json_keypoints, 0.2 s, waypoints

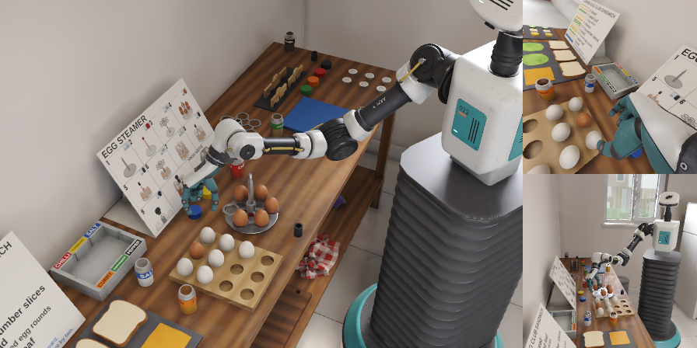R 627 -375 128, 12 33 -94, 93 -37 -1, 33, tips 15 13 124, 15 80 126, 7 43 74, -10 40 66, -22 39 59. Base. Camera 1076 674 1268, -39 -63 -67, -85 53 -1
{"arm": {"points": [612.5, -413.7, 240.8, 602.6, -364.7, 128.6, 651.7, -384.5, 128.1], "thumb": [14.9, 13.4, 124.1], "index": [14.5, 79.6, 125.5], "middle": [6.6, 43.1, 73.6], "ring": [-9.9, 40.3, 66.2], "little": [-21.6, 39.0, 59.3]}, "base": [0.0, 0.0, 0.000]}

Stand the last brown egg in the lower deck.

{"arm": {"points": [624.3, -410.9, 235.5, 619.2, -357.5, 124.9, 667.2, -379.5, 124.7], "thumb": [14.9, 13.1, 124.1], "index": [14.6, 79.7, 125.5], "middle": [6.6, 43.2, 73.5], "ring": [-9.8, 40.2, 65.6], "little": [-21.4, 39.0, 59.4]}}
